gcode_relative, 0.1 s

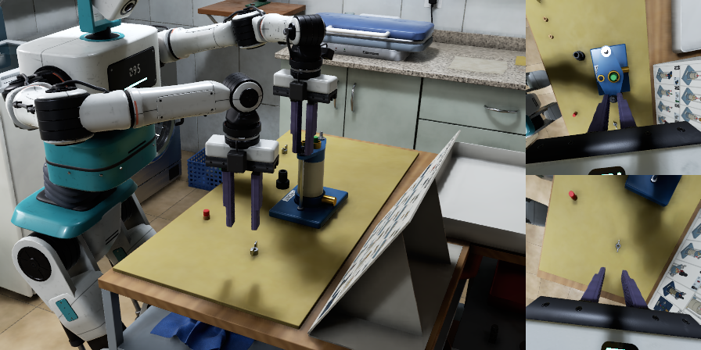R 510 -234 119, 0 0 -100, 99 10 0, 38. L 554 11 184, 0 0 -100, 99 -13 0, 19. Base. Camera 912 -1218 713, -31 85 -42, 94 35 1

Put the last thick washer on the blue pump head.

T2 G91 G1 X0.0 Y0.0 Z0.0 A0.0 B0.0 C0.0 S33.5
